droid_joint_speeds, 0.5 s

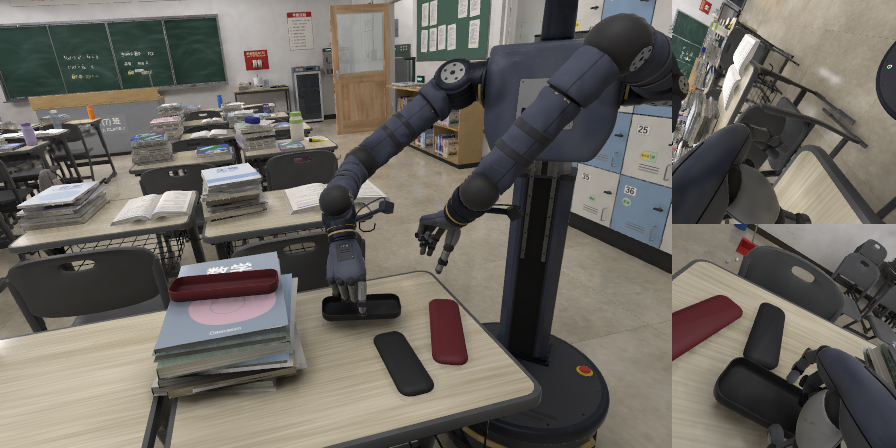R joints 38 42 -41 81 67 -57 -12, 601 -246 798, -7 11 -99, 85 53 0, 33, tips 16 15 111, 15 81 114, 7 45 64, -10 43 56, -21 42 51. L joints 107 -17 -146 83 29 29 32, 398 -168 826, 20 -26 -94, 79 61 0, 72, tips 15 -3 125, 24 -90 126, 6 -91 125, -10 -40 66, -22 -39 60. Torso joints 682. Camera 1214 104 1267, -78 -51 -38, -52 85 -7

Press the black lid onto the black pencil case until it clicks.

[-0.34, 0.34, 0.06, 0.65, -0.03, 0.06, 0.25, 0.82, 0.000, 0.000, 0.000, 0.000, 0.000, 0.000, 0.000, 0.000, 0.000, 0.000, 0.000, 0.000, 0.000, 0.000, 0.000, -0.09, 0.01, 0.04, -0.11, -0.19, 0.01, 0.15, 0.24, 0.000, 0.000, 0.000, 0.000, 0.000, 0.000, 0.000, 0.000, 0.000, 0.000, 0.000, 0.000, 0.000, 0.000, 0.000, 0.000]
